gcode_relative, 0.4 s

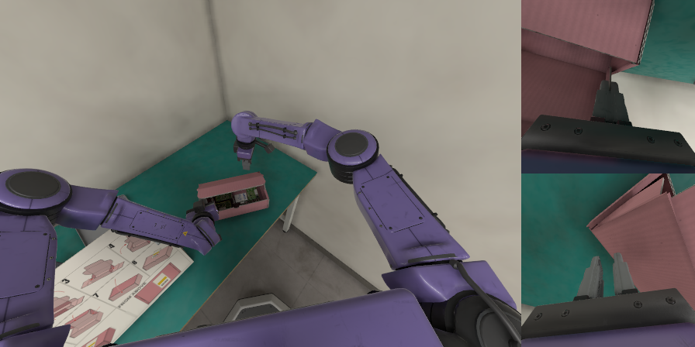R 632 -39 956, 7 2 -100, -94 32 -6, 20. L 513 144 916, 87 13 -48, -20 98 -8, 2. Base. Head -9 52. Camera 124 -12 1536, 61 -10 -78, -16 -99 0

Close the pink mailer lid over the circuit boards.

T1 G91 G1 X-18.3 Y19.7 Z-16.3 A-1.7 B0.9 C18.1 S19.8
T2 G91 G1 X0.0 Y0.0 Z0.0 A0.0 B0.0 C0.0 S0.0
